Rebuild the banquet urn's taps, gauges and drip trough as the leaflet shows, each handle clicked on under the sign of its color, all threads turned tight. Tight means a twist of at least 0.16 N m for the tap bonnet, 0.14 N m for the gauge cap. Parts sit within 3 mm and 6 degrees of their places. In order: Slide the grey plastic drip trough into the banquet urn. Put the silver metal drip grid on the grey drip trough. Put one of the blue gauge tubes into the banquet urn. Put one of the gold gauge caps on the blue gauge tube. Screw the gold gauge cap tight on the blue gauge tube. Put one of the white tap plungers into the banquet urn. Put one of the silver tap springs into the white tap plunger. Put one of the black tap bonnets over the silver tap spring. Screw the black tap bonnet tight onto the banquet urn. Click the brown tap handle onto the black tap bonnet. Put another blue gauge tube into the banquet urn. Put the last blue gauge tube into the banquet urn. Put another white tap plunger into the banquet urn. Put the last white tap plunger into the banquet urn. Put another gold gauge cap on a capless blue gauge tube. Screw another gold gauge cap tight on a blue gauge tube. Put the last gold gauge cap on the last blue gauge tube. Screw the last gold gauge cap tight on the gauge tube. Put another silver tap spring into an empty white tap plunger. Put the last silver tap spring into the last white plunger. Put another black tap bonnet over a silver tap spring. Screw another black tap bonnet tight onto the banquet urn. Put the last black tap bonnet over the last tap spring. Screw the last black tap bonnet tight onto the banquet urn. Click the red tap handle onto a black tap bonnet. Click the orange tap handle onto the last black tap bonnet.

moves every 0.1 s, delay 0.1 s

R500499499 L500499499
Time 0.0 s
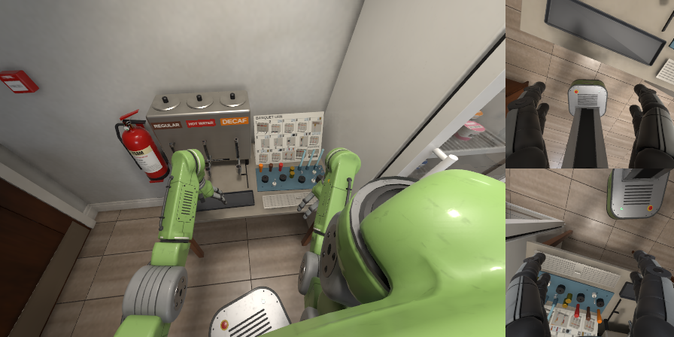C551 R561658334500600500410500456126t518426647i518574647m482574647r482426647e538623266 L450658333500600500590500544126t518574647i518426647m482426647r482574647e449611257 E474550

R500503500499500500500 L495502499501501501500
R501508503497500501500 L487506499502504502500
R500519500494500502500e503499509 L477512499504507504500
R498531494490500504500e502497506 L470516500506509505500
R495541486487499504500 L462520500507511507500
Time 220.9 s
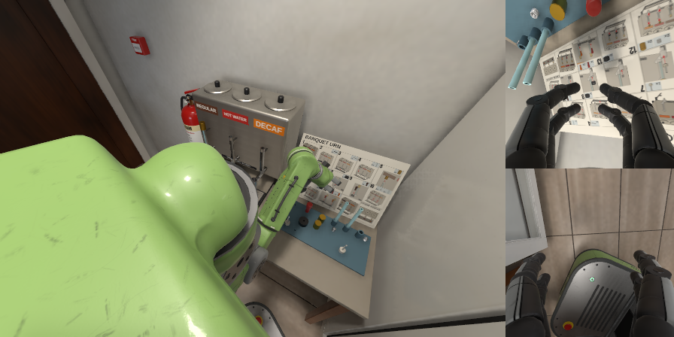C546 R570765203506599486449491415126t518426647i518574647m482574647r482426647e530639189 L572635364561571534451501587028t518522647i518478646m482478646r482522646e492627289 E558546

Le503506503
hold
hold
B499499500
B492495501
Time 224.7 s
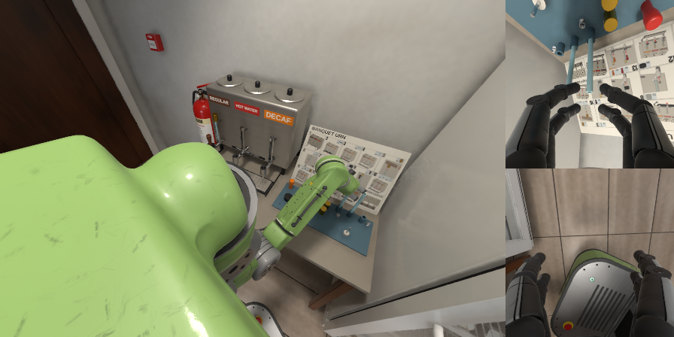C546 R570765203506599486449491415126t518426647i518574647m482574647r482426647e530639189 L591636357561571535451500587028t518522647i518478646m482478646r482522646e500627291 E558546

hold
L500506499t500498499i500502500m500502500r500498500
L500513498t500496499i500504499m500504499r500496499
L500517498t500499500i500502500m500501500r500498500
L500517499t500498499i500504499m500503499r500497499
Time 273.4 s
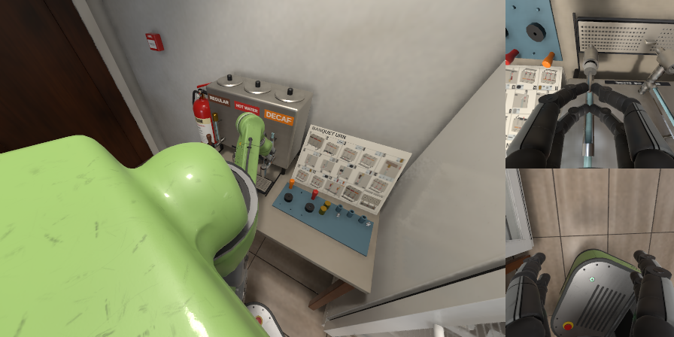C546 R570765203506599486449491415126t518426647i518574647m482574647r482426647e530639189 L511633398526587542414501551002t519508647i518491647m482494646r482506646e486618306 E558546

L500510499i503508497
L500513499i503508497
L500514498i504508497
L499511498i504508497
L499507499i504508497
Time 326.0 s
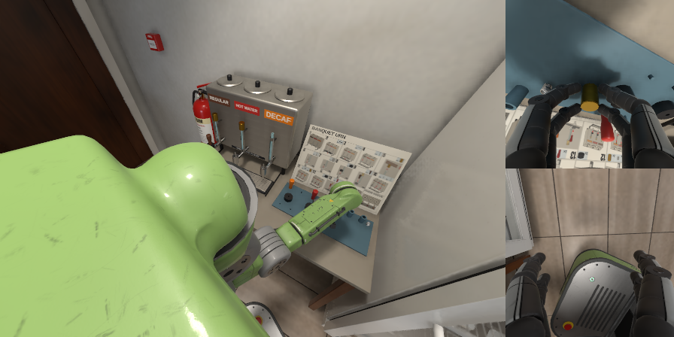C546 R570764203506599486449491415126t518426647i518574647m482574647r482426647e530638189 L575675356507593537402500518022t518519647i518480647m482481647r482519647e506620291 E558546

Lt500494500i500506500m500506500r500494500
Lt500494500i500505500m500505500r500495500
Lt500494500i500505500m500506500r500494500
Lt500499500i500506500m500506500r500494500
Li500506500m500501500r500494500
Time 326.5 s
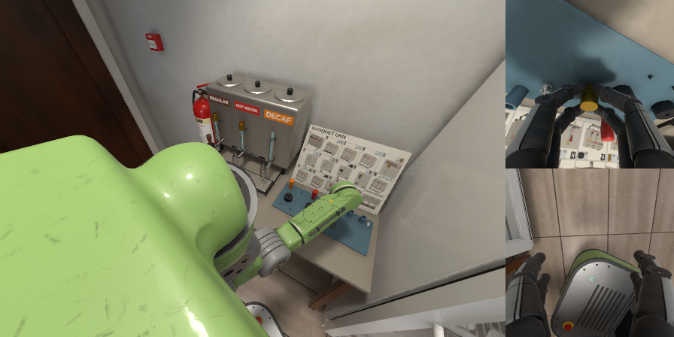C546 R570764203506599486449491415126t518426647i518574647m482574647r482426647e530638189 L575675356507593537402500518006t518510647i518488647m482488648r482511647e506620291 E558546

Lt500501499i500506499m500500499r500500499
Lt500495498i500504498m500506498r500495498
Lt500491496i500509495m500512495r500490495
Lt500488496i500514493m500516494r500485493
L499498500i500516493m500513494r500486494
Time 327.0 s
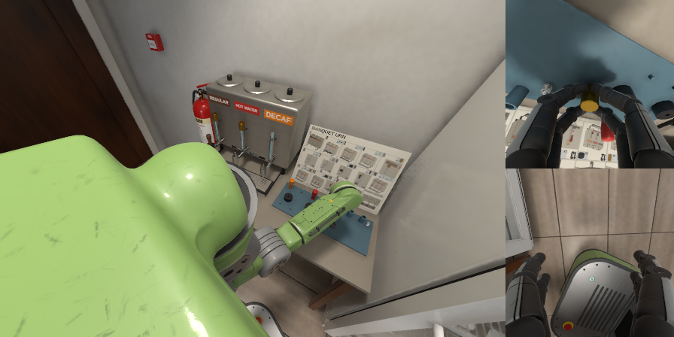C546 R570764203506599486449491415126t518426647i518574647m482574647r482426647e530638189 L575675356507593537402500518002t519509646i518490647m482492646r482508646e506620291 E558546

L500493500i500513494m500512494
L500487500m500512495
L500481500
L499480499
L499482499
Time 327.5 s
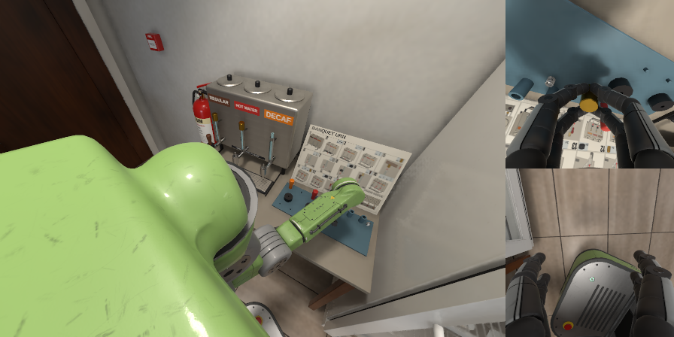C546 R570764203506599486449491415126t518426647i518574647m482574647r482426647e530638189 L575669356507592537402500518000t519507646i518491646m482493646r482507646e506618291 E558546

L499487499
L499492500
hold
hold
hold
L495492504500501500500
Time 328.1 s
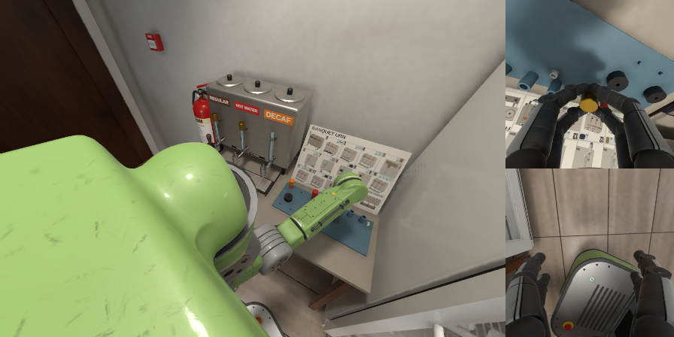C546 R570764203506599486449491415126t518426647i518574647m482574647r482426647e530638189 L575665356507593537402500518000t519507646i518491646m482493646r482507646e506616291 E558546

L490485510
L484477516499502500500
L480472520498504500500
L476465525497505500500
L473462527497505500500
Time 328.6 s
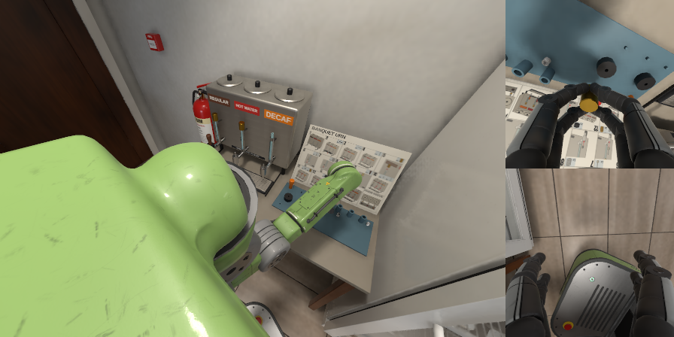C546 R570764203506599486449491415126t518426647i518574647m482574647r482426647e530638189 L570656362508593536402501522000t519507646i518491646m482493646r482507646e505614293 E558546

L472460528497505500500
L471459529498505500500
L471460529498505500500
L472460528497506500500
L472460528497506501500
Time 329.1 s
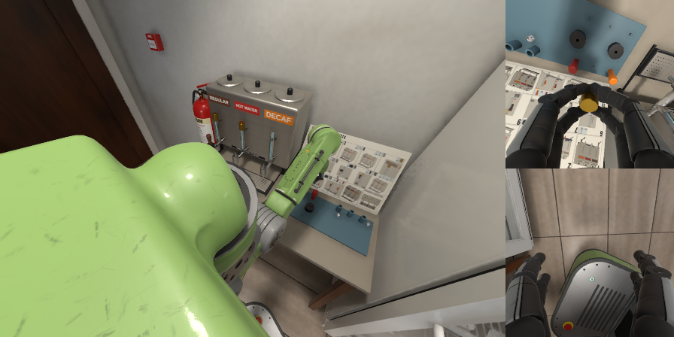C546 R570764203506599486449491415126t518426647i518574647m482574647r482426647e530638189 L555636377512595530405503531000t519507646i518491646m482493646r482507646e503605302 E558546

L471460529498505501500
L471461529498505500500
L470461528498506500500
L468462528498506500500
L467464528498505500500
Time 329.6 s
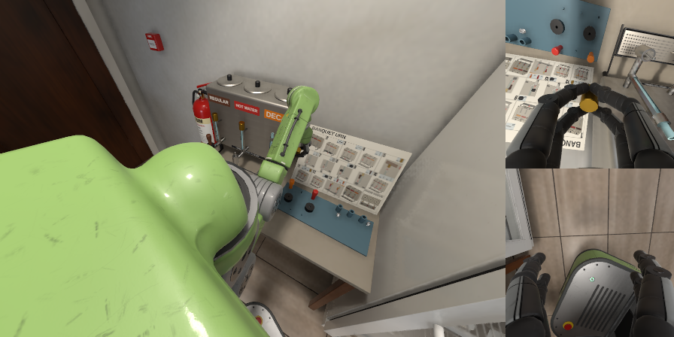C546 R570764203506599486449491415126t518426647i518574647m482574647r482426647e530638189 L539614393515596523409504542000t519506646i518492646m482494646r482507646e500588318 E558546

L466469528498505500500
L466475527498505500500
L469484524498504501500
L473491519499503501500
L480497513500502500500
